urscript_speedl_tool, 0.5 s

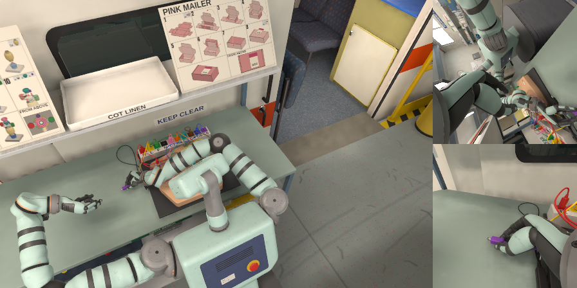R -415 1083 672, -61 73 -30, -44 0 90, 0, tips 14 31 104, 14 50 105, 5 37 56. L -452 898 506, 41 51 75, -88 0 48, 16, tips 13 -19 104, 13 -60 106, 5 -36 62. Base. Camera 1096, -1 76 65, 100 2 0

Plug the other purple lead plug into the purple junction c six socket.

speedl(in_tool([0.107, 0.046, -0.166, -0.08, 0.15, -0.54]), a=5) # right
rq_move(255) # right
set_thumb([-0.003, -0.026, 0.015]) # right
set_index([-0.006, 0.025, 0.017]) # right
set_middle([0.000, 0.002, -0.004]) # right
speedl(in_tool([0.000, 0.000, 0.000, 0.00, 0.00, 0.00]), a=5) # left
rq_move(204) # left
set_thumb([0.000, 0.000, 0.000]) # left
set_index([0.000, 0.000, 0.000]) # left
set_middle([0.000, 0.000, 0.000]) # left
set_base([0.000, 0.000, 0.000])
